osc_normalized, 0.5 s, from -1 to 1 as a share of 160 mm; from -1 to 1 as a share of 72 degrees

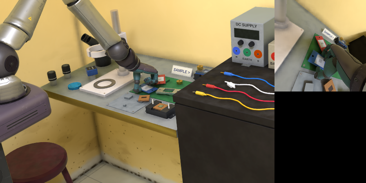R 614 -60 4, 1 0 -100, 98 -17 1, 30, tips 16 16 107, 16 78 108, 6 43 75, -10 40 66, -22 39 59. Camera -593 -1151 742, 66 63 -41, 64 -76 -13

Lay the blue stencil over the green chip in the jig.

[-0.001, 0.001, -0.002, 0.000, 0.000, 0.000, 0.74, 0.009, 0.040, -0.009, 0.009, -0.038, -0.011, 0.000, 0.000, -0.016, 0.000, 0.000, -0.019, 0.004, -0.001, -0.016]
